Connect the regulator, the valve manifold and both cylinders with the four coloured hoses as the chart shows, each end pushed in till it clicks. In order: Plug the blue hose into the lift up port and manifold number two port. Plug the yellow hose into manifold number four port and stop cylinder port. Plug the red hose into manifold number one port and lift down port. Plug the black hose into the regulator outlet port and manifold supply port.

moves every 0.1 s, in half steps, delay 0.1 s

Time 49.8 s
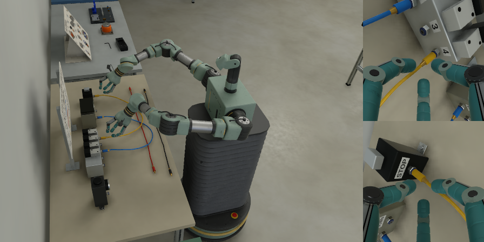C542 R396828678436576490575565511024t500480647i518510647m482510647e496771718 L424827580439576476430435472025t500520646i517490647m482490646e504770540

R546496516500550500500 L562496470500450500500
R546496516500550500500 L562500468499450498500
R546498516500550500500 L562500470499448498500
R546496516500550500500 L562500468500448500500
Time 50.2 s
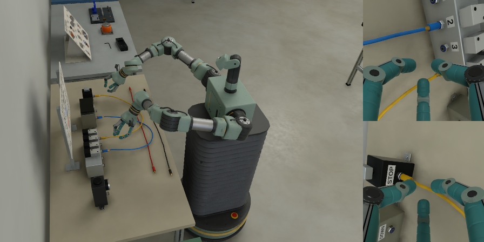C542 R404827682435576508575565490024t500480647i518510647m483510647e497768719 L434826575448576461440435454024t500520646i517490647m483490646e505765542

R544498517500550500500 L562500470500448500500
R544498517500550500500 L562500468500450500500
R544498517500550500500 L562500468500450500500
R544498517500550500500 L562500468500450500500
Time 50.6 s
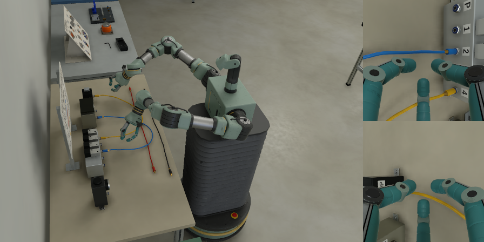C542 R411827685440576525570565470024t500480647i517510647m483510647e496765717 L444827570461576448455435439024t500520646i517490647m483490646e505763544

R545498519499552498500 L564500468502450499500
R547500518501552498500e480480466 L564502468501450498500
R547502518501550498500 L565504465499450498500
R549506518502550499500 L566506463499448498500
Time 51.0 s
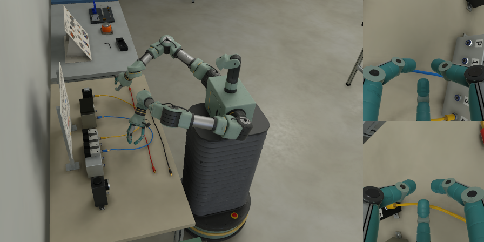C542 R418828688450576540559565451024t500480647i517510647m483510647e494763714 L454827564477576440474435428024t500520646i517490647m483490646e505761543

R549508519500550500500 L568510462500448500500
R552512521500550500500 L570514462500448500500
R552518523500550500500 L574520461500450500500
R555522526500550500500 L579524457500450500500
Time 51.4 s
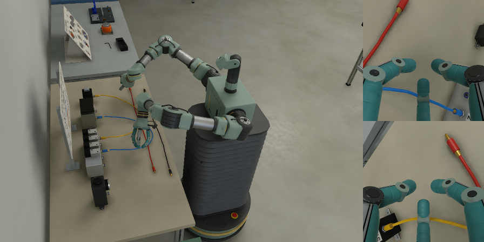C542 R426829692463576553543565437024t500480647i517510647m483510647e492761711 L465829558495576436495436424024t500520646i517490647m483490646e506762541

R555526524500546500500 L577526457500454500500e505514459
R550524521499540498500 L568526462499460498500
R538520516499530498500 L550518471499470498500
L531510483
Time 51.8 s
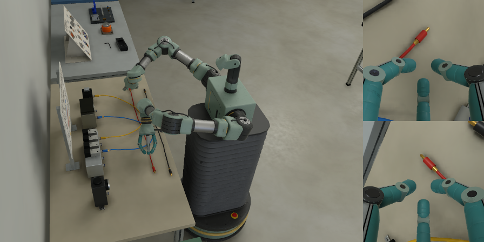C542 R434834696477577560526564428024t500480647i517510647m483510647e491762710 L477834552511576437514436425024t500520646i517490647m483490646e507764533

hold
hold
hold
hold
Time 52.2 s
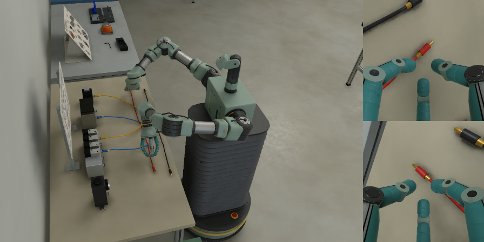C542 R437836697483577562520564426024t500480647i517510647m483510647e491763710 L480835550517576438520435426024t500520646i517490647m483490646e507765531

R498504509504500501500 L506506486498498499500
R493512521509498504500 L509516473493496498500
R488524532512498505500 L511528459489496497500
R487532537514498504500 L514538454487494497500
R490536532 L512540461
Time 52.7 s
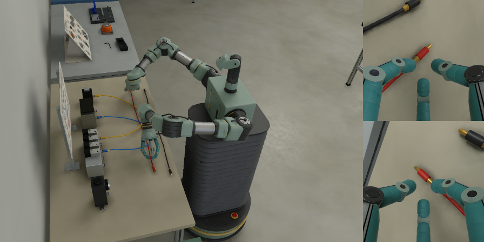C542 R436838700482574564520567428024t500480647i517510647m483510647e490764710 L481837546519574436520433429024t500520646i517490647m483490646e507766530

R494536522507500502500 L509538473493496498500
R499534511 L506536484
R502532506502500501500 L506534492
R501528502 L505530495
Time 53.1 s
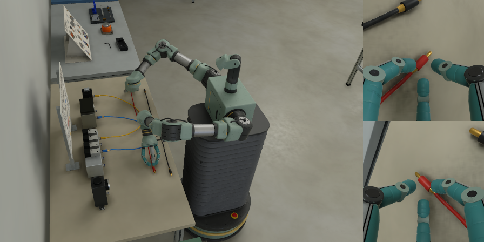C542 R434844705481571568520570432024t500480647i517510647m483510647e489768710 L482844541521571433521429432024t500520646i517490647m483490646e506771529

R502522499 L503524497
R502512499 L501514498
R504506499i500501500
Li500496501
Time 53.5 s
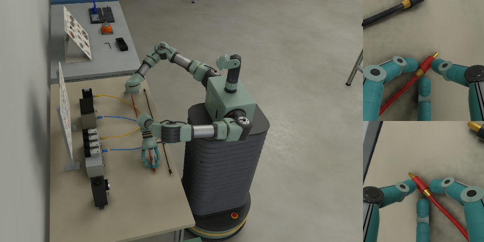C542 R434848705480571568519571432023t500480647i517508646m483508646e488771709 L482848541521571433521429433022t500520646i517493646m483493645e506774529

Ri500504501m500503501 Lm499496502
Rm500504501 Li500494501m499495502
Ri501505501m500505501 Lm498494502
Ri501506501 Li484505495m515505495
Rm499506501 Lm516505495
Ri501507502 Li487505495m514504495
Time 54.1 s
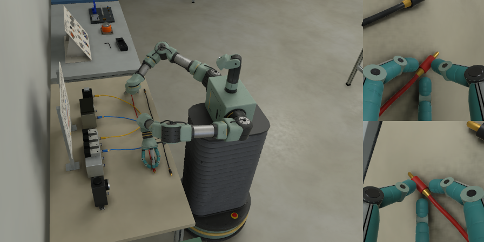C542 R434848705480571568519571432022t500480647i517507646m483507646e488771709 L482848541521571433521429432019t500520646i515494645m485494645e506774529

Rm499507502 Li493500498m508500497
Ri500508502 Li493498498m508498497
Ri500509502m498507502
Rm498508502 Lm510499497
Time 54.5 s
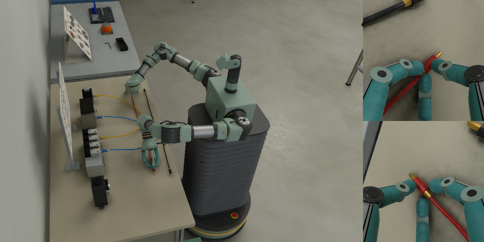C542 R434848705480571568519571432022t500480647i517507646m483508646e488771709 L482849541521571433521429433011t500520646i510497644m491497644e506775529

Ri500509502
Ri500510502
hold
Rm498508503
Ri501510502m498509503
Ri501511502
hold
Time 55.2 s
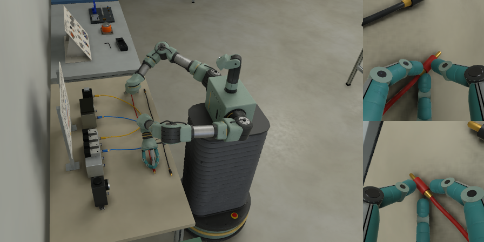C542 R434847705480570568519571432022t500480647i517509646m484509646e488771709 L482848541521571432521429433011t500520646i510497645m491497645e506775529

Ri492497501m508496501
Ri485493494m516492493
Rm515492493
Ri492498496m508497495 L504500499
Ri492501498m509499497
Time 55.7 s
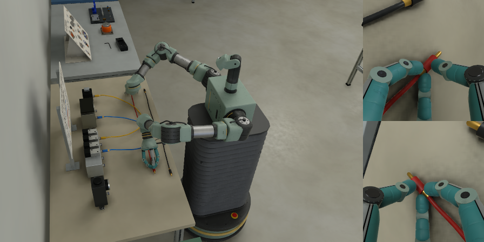C542 R434849705480571568520571432011t500480647i510503645m491503645e488772709 L482848541522571432521429433011t500520646i511497645m491497644e506774529

Ri492501498m509498496
Ri492500498m511497496
hold
hold
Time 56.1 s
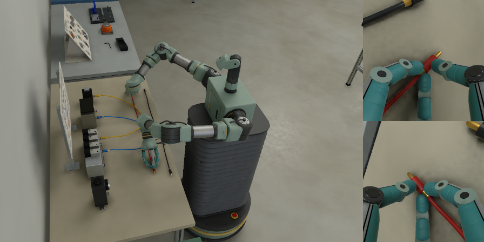C542 R434848705480571568519571432011t500480647i510504645m491503646e488771709 L482848541521571432521429433011t500520646i510497645m491497645e506774529

hold
R504478501498500501500 L506480500502500501500
R509456502496500499500 L509458502
R518426503493500498500 L516428504507500502500
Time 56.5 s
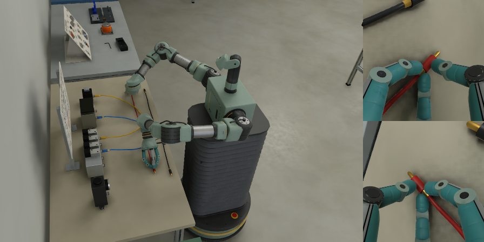C542 R434847705480571568519570432011t500480647i511504646m491503646e489771709 L483847541521571433521430432012t500520646i511495645m492496645e506774529

R528404505493500498500 L524406506507500504500
R546392510491500498500e545440535 L541394511509500504500
R564390515491500496500 L557390517511500503500
R582390519488498495500 L572390521513502503500
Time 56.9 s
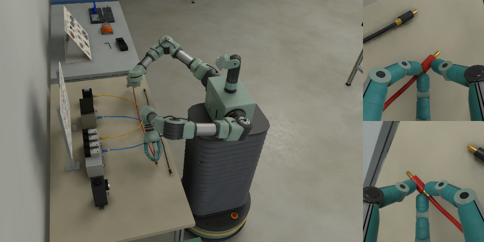C542 R439833706481574564520567429011t500480647i511504646m491503646e494764714 L486833542520574436522433429012t500520646i511494645m492495645e509764525

R590396516488494495500 L577396522513508503500
R566414500488482495500e565484554 L551414511511522503500
R532438481490468494500e541498536 L517438495511534501500
R491466461493458496500 L478466481509544502500
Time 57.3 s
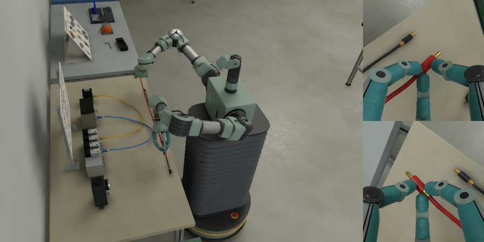C542 R451818707479579557526561425011t500480647i511504646m491503646e507756724 L496818546514579440518439423012t500520646i511495645m492495645e515752520

R461486451497452497500 L453488472506548500500
R446500442497450497500 L439502467504548499500
R440506440498450499500 L433508467502550499500
R441508440498450499500 L431510469502550501500
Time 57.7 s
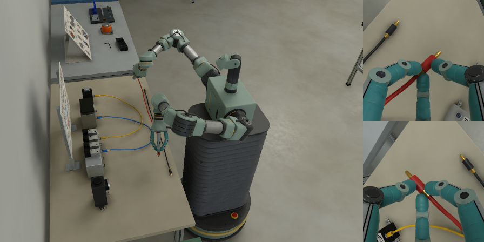C542 R444816699467581548546558433011t500480647i511504646m491503646e508757725 L488816542499581442497442419012t500520646i511495645m492495645e519748516

R444510441498450501500 L432512471502552501500
R445512438498450501500 L435514475502552501500
R447514436498450501500 L436516479502552501500
R449516435498450501500 L437518482501550502500e503532472
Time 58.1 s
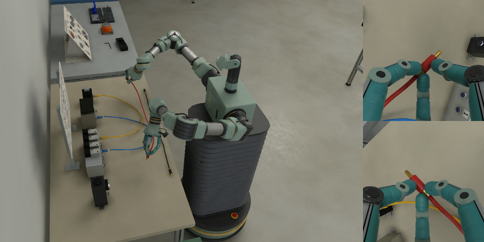C542 R434818690456582537563557448011t500480647i511504646m491503646e504759723 L476818538483582445474443422012t500520646i511495645m492495645e520749512

R451516435501450502500 L436518487500550500500
R454518432501448502500 L436518493499552502500
R457518427501448502500 L435518498499552502500
R459518422499448504500e472512475 L435520504499552502500
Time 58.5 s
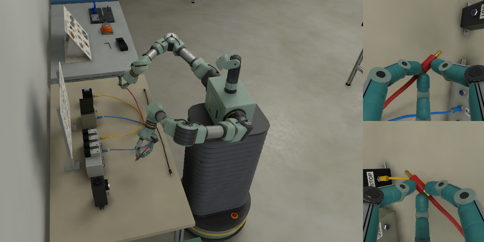C542 R425822679447582523575558468011t500480647i511504646m492502646e500761720 L465822536468582452454442433012t500520646i511495645m492495645e521754508

R461518420499450504500 L434520510499552504500
R464520415500450506500 L432522517497550505500
R465522412500450506500 L432522523498550507500
R466522408498450509500 L431524530496550507500
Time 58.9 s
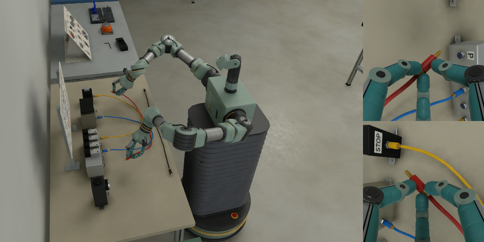C542 R418825666441581508580559489011t500480647i511504646m492502646e496763716 L453826538454581462438441449012t500520646i511495645m492495645e520759505

R468522407498452509500 L431524534496550507500
R469524413498456509500 L434526531496546507500
R472528423500460506500 L441528527498540507500
R473532435500468506500 L450532520498532507500
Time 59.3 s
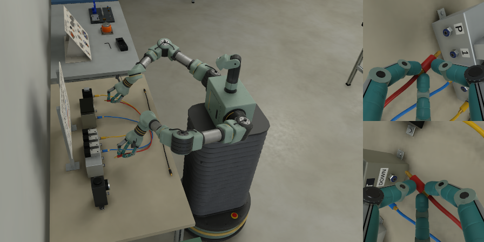C542 R412830651438578492578562510011t500480647i511504646m492502646e491767711 L442830544443578474429438468012t500520646i511495645m492495645e518765506

R477536448500476506500 L457536516499524504500
R481534462499484504500 L466536512499516504500
R485530475499490504500 L475530507499510504500
R491518484 L487520504
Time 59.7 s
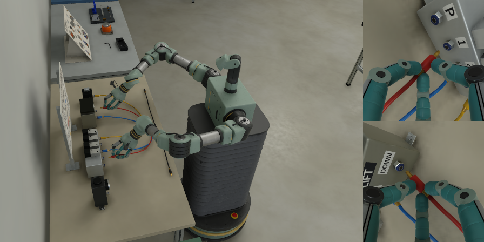C542 R407836643438577484574564520011t500480647i511504646m492502646e487771707 L434836547439577481426436478012t500520646i511495645m492495645e516772507

hold
hold
R504498499
hold
hold
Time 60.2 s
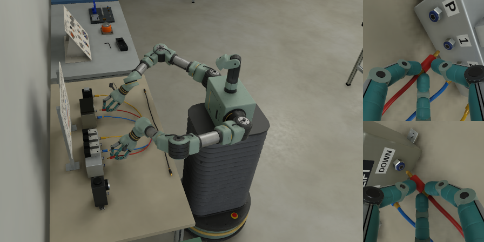C542 R406838641437576482573565521011t500480647i511504646m492502646e486773705 L433838548437576482427435480012t500520646i511495645m492495645e515774507

hold
R493496498502492493500e494490485 L493496498500504500500
R486496496503486489500 L484494496501506502500
R481494493 L480494495501506502500
R483494490 L482496495
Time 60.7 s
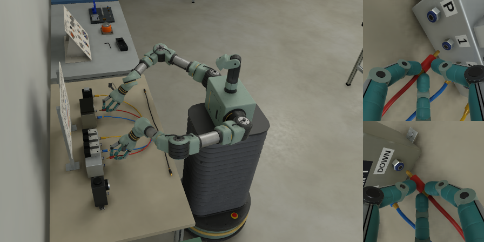C542 R405838641440578481574563524011t500480647i511504646m492502646e485772704 L432838548437576483427435480012t500520646i511495645m492495645e515775507

R485494492 L484496494
R486494494500498500500 L486496494
R486492494 L486494494
R486490494 L483492492
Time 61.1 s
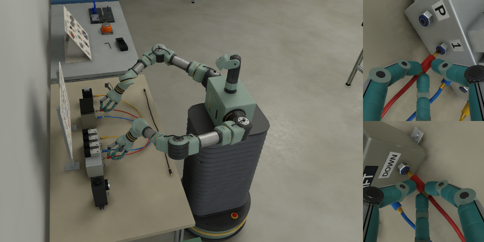C542 R402838640442579480575561526011t500480647i511504646m492502646e484772702 L428838547437576484426435482013t500520646i511494645m492494645e515776508

R486492494 L481494491
R483494492 L478496489
R481496493 L478498489
R483498492 L478498488
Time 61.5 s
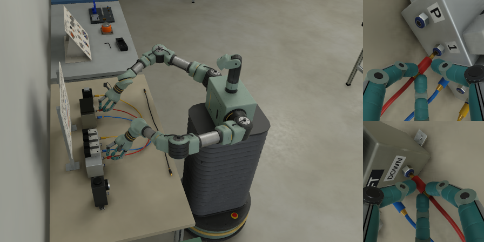C542 R401837640443579479575561526011t500480647i511506646m492504646e483772700 L427837547437576484426435482017t500520646i511489646m492490646e514776509

R486498494 Li493509496m509508495
L482498488i493509496m509508495
Ri491495496
Rm510494495
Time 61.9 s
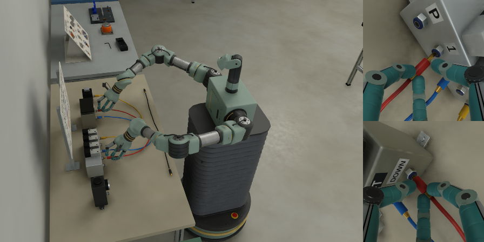C542 R399837639443579479575561527013t500480647i511508647m492505646e482772698 L426837547438577485426436481020t500520646i510485646m492487646e514777510

hold
hold
hold
L493496491
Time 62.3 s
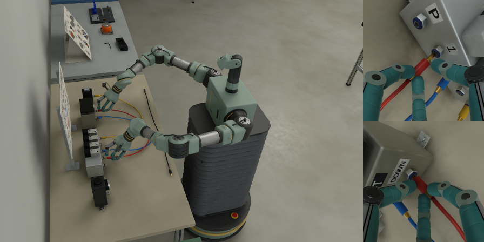C542 R399837639443579479575561527013t500480647i511508647m492505646e482772698 L426837547438577485426436481022t500520646i510484646m492485646e513777510

L503496495
L512498499
R493498498 L521500502
L526500503
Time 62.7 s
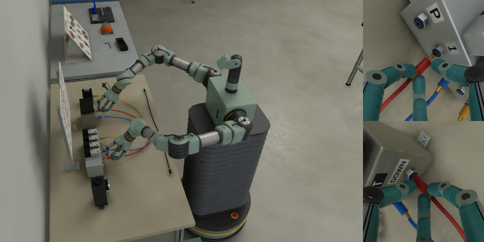C542 R399837639443580479575561527013t500480647i511508647m492506646e482772698 L427837547437576485426435481018t500520646i511487646m492489646e514776509

L526498505i492504497m509503496
L522498504i492500497m509500496
Li490500497m511501496
Li489501496m512502495
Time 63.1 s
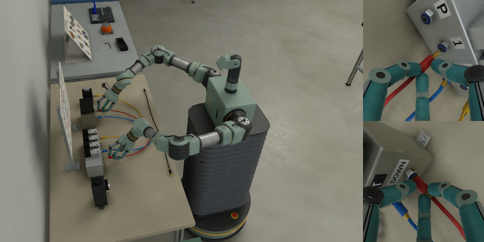C542 R399837639443580479575560527013t500480647i511509647m492506646e482772698 L430837548436575484427434482012t500520646i510493645m493494645e515776507

hold
Lm512503494
hold
L499496498501500496500
L495494497503500489500
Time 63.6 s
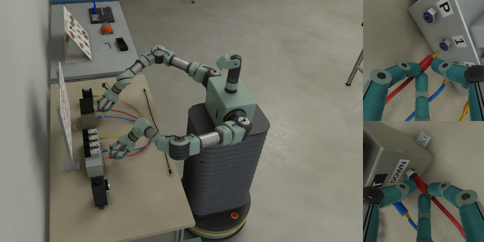C542 R399837639443580479575561527013t500480647i511509647m492506646e482772698 L431838548436576484427434482012t500520646i509492646m494493646e515775507

L491490496504500484500
L489488497507502479500
L491488496505502482500
hold
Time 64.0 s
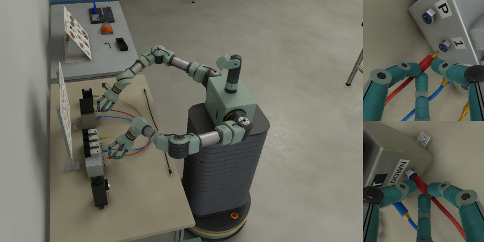C542 R399837639443580479575561527013t500480647i511509647m492506646e482772699 L430837547442580485422440481012t500520646i509492646m494493646e514774509

hold
hold
L502498499
hold
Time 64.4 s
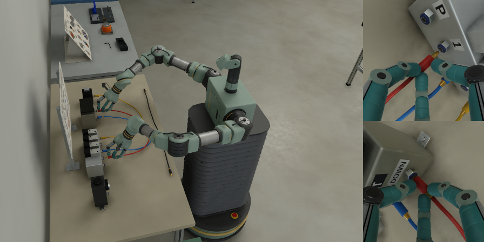C542 R399837639443580479575561527013t500480647i511509647m492506646e482772699 L429836547446583487419445480012t500520646i509492646m494493646e514774510

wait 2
L499498498
L496498495
L495498495
L494498493
L492498494
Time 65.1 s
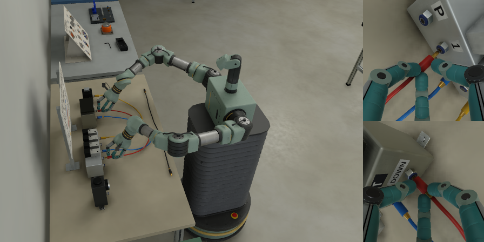C542 R399837639443580479575561527013t500480647i511509647m492506646e482772699 L428836547446583487419445480012t500520646i509492646m494493646e514774510

L492498494
hold
L498498499
hold
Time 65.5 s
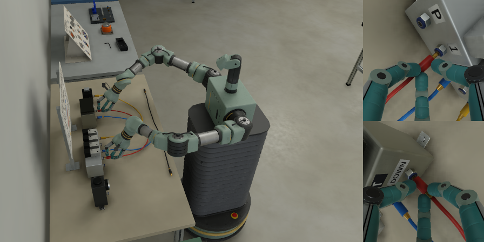C542 R399837639443580479575561527013t500480647i511509647m492506646e482772699 L427836546446583487419445480012t500520646i509492646m494493646e513774511

hold
hold
L495494495
L490492494
L488492493
